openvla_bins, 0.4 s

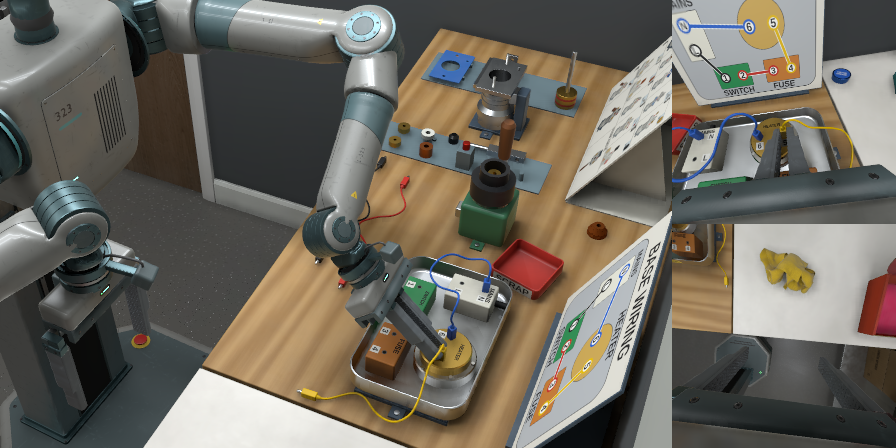R -300 182 1240, 0 73 69, -46 61 -64, 128. L 158 198 1496, 64 72 28, -42 63 -66, 11. Base. Camera 1245, 0 -73 -69

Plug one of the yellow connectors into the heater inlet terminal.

128 128 128 128 128 128 255 128 128 128 128 129 127 56 128 128 128
